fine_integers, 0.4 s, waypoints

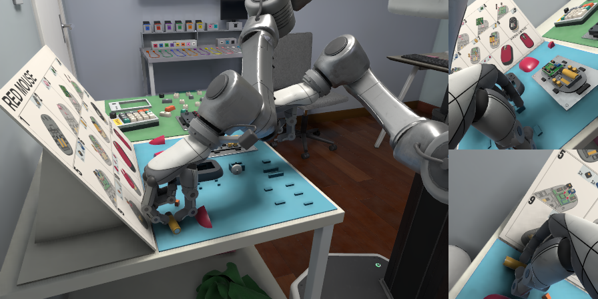R 591 274 10, 4 11 -99, 93 35 7, 0, tips 18 38 123, 19 62 124, 7 47 72, -11 43 65. L 397 37 58, 16 -3 -99, -97 -17 -15, 20, tips 16 -25 122, 17 -76 124, 7 -47 80, -10 -44 71. Base. Camera 495 720 363, 1 -90 -44, -100 -1 0
59074,27371,997,-17600,-25618,-1692,10,1763,3838,12251,1909,6234,12385,703,4701,7214,-1075,4342,6468,39692,3674,5814,-23324,19637,-2147,2006,1552,-2537,12246,1746,-7639,12390,676,-4688,7990,-1043,-4377,7101,0,0,0

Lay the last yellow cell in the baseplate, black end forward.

58389,25210,2691,-16290,-26424,-1635,47,1860,4331,12069,1990,5734,12144,704,4805,6964,-1076,4439,6260,39694,3668,5815,-23319,19635,-2137,2008,1560,-2526,12278,1741,-7655,12395,673,-4731,8003,-1043,-4334,7120,-2,1,0
